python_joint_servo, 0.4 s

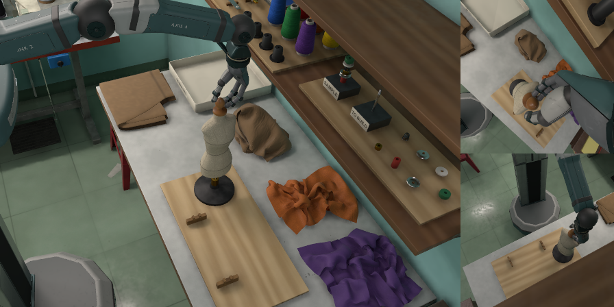R joints 0 68 37 74 -18, 703 1 425, -58 -18 -80, 76 24 -61, 36, tips 15 22 124, 23 72 125, 6 72 125. Torso joints 968. Camera 410 -994 1317, 22 65 -73, 97 -25 7
arm.servo_j([0.006, 1.195, 0.652, 1.300, -0.306])
arm.gripper.move(0.036)
arm.move_thumb(0.015, 0.022, 0.124)
arm.move_index(0.023, 0.072, 0.125)
arm.move_middle(0.006, 0.072, 0.125)
torso.move(0.968)

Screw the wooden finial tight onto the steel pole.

arm.servo_j([-0.047, 1.114, 0.808, 1.222, -1.230])
arm.move_thumb(0.015, 0.021, 0.124)
